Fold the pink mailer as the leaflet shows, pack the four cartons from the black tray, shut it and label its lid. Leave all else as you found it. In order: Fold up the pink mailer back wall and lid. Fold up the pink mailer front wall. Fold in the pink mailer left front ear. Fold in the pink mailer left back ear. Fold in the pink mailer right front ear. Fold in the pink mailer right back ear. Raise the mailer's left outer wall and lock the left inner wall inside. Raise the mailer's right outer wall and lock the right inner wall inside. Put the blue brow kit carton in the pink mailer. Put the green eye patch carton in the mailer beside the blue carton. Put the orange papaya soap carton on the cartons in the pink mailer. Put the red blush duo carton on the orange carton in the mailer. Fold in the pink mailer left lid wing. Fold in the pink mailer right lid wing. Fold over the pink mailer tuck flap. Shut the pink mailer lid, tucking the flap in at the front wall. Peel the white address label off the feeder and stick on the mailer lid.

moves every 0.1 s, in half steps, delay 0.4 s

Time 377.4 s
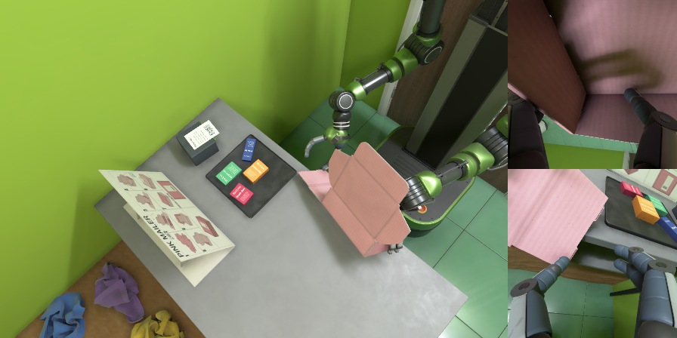C564 R519825413434551445425461554064t500458645i512540646m488540647e616774495 L567808335494585448473549583100t500558646i512440646m488442647e648769391

R480502483494502508500t500496501 L492524508i500505502
R477504483494502508500 L493534507i500507503
R479508482494502508500t500494501 L496540504t500504499i500509503
R477508480494502508500t500493501 L497546506i500512503
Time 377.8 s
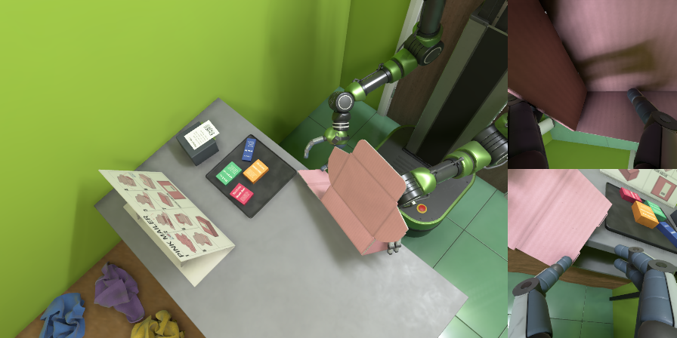C564 R518825412433548443425460554061t500461645i512540646m488540647e615774494 L566808335497583444476554581110t500562646i512431645m488438647e646768391

R473508479494502508500t500492502 L497552506t500505499i500514504
R473496476494502506500t500491502 L499552507t500506499i500516504
R475480477496502501500t500490502 Lt500507499i500517505
R476456473497500494500t500490502 L501540504t500507499i500518505
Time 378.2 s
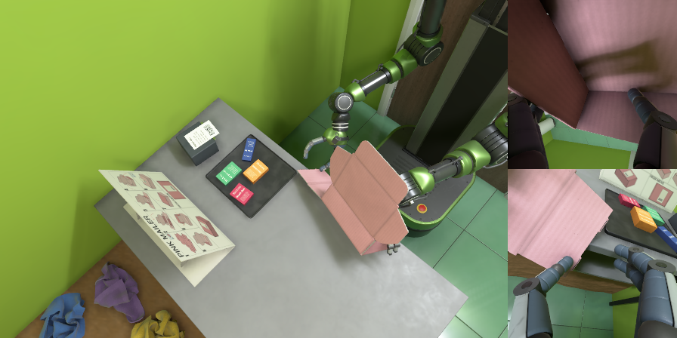C564 R517825411433544441426460554059t500463645i512540646m488540647e614774494 L565809335496583444475553581112t500562646i512428644m488437647e646768391

R479430470497494489500t500491502 Lt500509499i500519505
R489414466497490480500 Lt500510498i500520504
R500406463499486476500t500498500 Lt500512498i500518504
R510406459500486475500t500504499 Lt500514497i500512502
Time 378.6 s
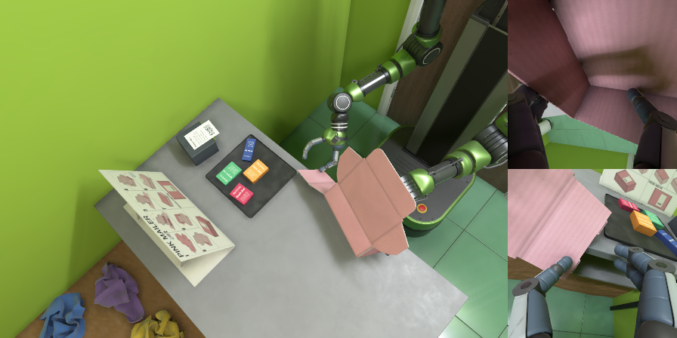C564 R516823410433542439425461554064t500459645i512540646m488540647e613775493 L564812336495583445475552581110t500560646i512430644m488437647e646768391

R517412449501486476500t500506499 Lt500515497i500510502
R516422436503490477500t500506499 Lt500516496i500508501
R514432424506492477500 Lt500516496
R511444415507496479500 Lt500517495i500506500
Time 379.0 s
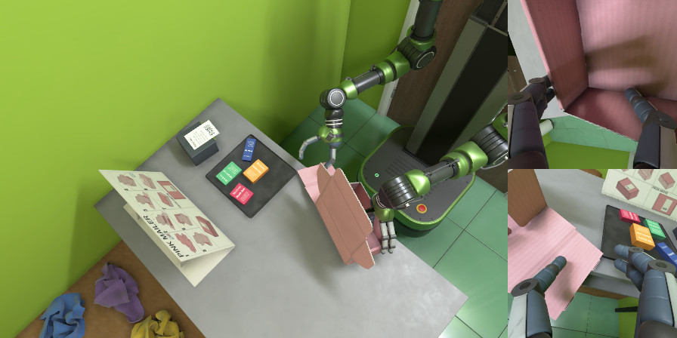C564 R514810404442548435419470550070t500452647i512540646m488540647e607775490 L563813336497584445477553582103t500559647i512441648m488437647e645768391

R514452409508496480500 Lt500518495i500505500
R517460407508498480500 Li500504500
R520468404508498480500 Lt500519495i500503500
R520478418507498484500 Lt500520494i500502500
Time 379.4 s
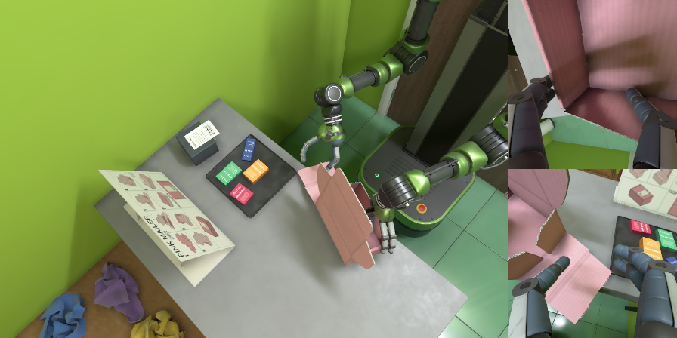C564 R516798394452557433413480545064t500458646i512540646m488540647e598776485 L563812336497583445476553581103t500560647i512442648m488437647e645768391

R514486446 Lt500521494i500501500
R507494476 Li500500499
Lt500522493i500499500
Lt500523493i500498500
